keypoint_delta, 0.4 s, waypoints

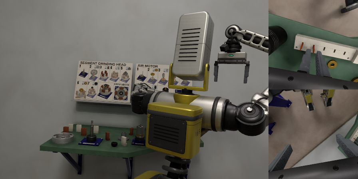R 432 -6 883, 0 100 0, -81 0 59, 110. L 310 350 1285, -1 100 0, -94 -1 -34, 14. Base. Camera 418, 0 7 100, 100 -5 0

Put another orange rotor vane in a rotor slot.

R500500500 L499504501502500500502499500 B500500500
